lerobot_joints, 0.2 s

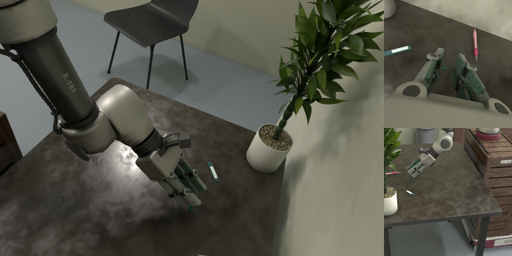R joints -38 46 117 -130 36 163, 838 281 815, 74 0 -67, 1 -100 0, 28. Camera 863 -62 1353, -12 70 -70, 92 35 18
{"j1.pos": -37.6, "j2.pos": 46.3, "j3.pos": 117.0, "j4.pos": -129.7, "j5.pos": 36.0, "j6.pos": 162.7, "grip.pos": 25}

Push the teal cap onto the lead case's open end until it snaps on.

{"j1.pos": -37.0, "j2.pos": 48.7, "j3.pos": 115.6, "j4.pos": -131.7, "j5.pos": 36.6, "j6.pos": 164.3, "grip.pos": 25}
